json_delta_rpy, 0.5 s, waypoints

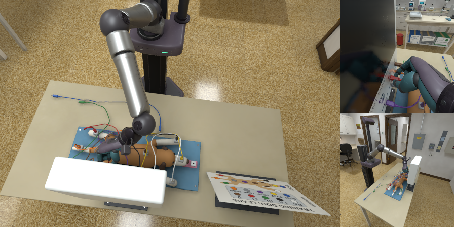R 777 -47 268, 59 -5 -81, -8 -100 0, 0, tips 13 37 123, 17 58 126, 6 45 62, -10 43 56, -22 42 50. Base. Camera 920 159 1079, -44 0 -90, -12 99 5

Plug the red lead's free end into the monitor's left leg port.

{"arm": {"position": {"x": -0.9, "y": 0.5, "z": 0.1}, "rotation": {"roll": 0.0, "pitch": 0.1, "yaw": 0.1}, "grip": 0.08, "thumb": {"thumb_x": 0.0, "thumb_y": -7.6, "thumb_z": 0.3}, "index": {"index_x": -0.5, "index_y": 7.0, "index_z": -0.3}, "middle": {"middle_x": -0.2, "middle_y": 0.6, "middle_z": 0.6}, "ring": {"ring_x": -0.4, "ring_y": 0.0, "ring_z": 0.1}, "little": {"little_x": 0.3, "little_y": 0.0, "little_z": -0.1}}, "base": {"forward": -0.4, "left": 0.4, "turn_left": 0.0}}
